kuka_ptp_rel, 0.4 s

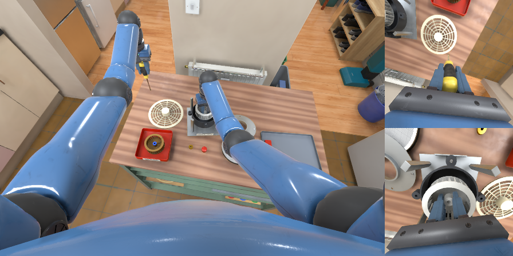R joints -14 37 55 0 -93 0, 628 -78 113, 0 0 -100, -25 97 0, 21. L joints 0 62 38 0 -100 -1, 738 214 290, 0 0 -100, 1 100 0, 27. Torso joints 845. Base. Head -1 61. Camera 96 -1 873, 49 -1 -87, -2 -100 0

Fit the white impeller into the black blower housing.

R: PTP_REL {A1 0.10, A2 0.75, A3 -4.90, A4 0.02, A5 4.09, A6 -0.08}
R: GRIP(15.9)
L: PTP_REL {A1 -0.02, A2 0.51, A3 -1.17, A4 -0.01, A5 0.60, A6 0.02}
L: GRIP(0.3)
